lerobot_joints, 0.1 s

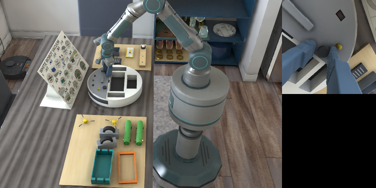R joints 9 37 107 -19 30 155, 564 -124 842, 11 -18 -98, 51 -83 21, 30. Torso joints 129. Base. Camera 337 1475 2103, 0 -74 -67, -100 -2 2
{"j1.pos": 8.6, "j2.pos": 37.0, "j3.pos": 107.2, "j4.pos": -18.7, "j5.pos": 29.8, "j6.pos": 155.3, "grip.pos": 33, "t1.pos": 128.9, "forward.pos": 0.0, "left.pos": 0.0, "turn_left.pos": 0.0}

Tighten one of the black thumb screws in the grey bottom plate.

{"j1.pos": 8.6, "j2.pos": 37.2, "j3.pos": 107.3, "j4.pos": -18.9, "j5.pos": 29.6, "j6.pos": 155.4, "grip.pos": 41, "t1.pos": 128.7, "forward.pos": 0.1, "left.pos": 0.1, "turn_left.pos": 0.0}
